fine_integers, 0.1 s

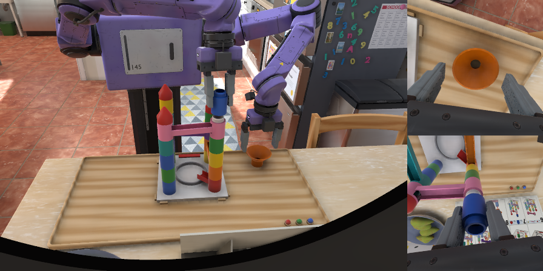R 507 131 1040, 23 0 -97, 0 100 0, 37. L 410 298 822, 0 0 -100, 0 100 0, 93. Base. Camera 1100 -37 1349, -81 18 -55, 20 98 2
50729,13141,103991,-8,29128,11,3691,41020,29781,82242,12,-31390,0,9318,0,0,0

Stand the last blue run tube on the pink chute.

50731,13125,103682,-14,29130,11,5,41019,29786,81690,13,-31391,3,9318,9,-1,4
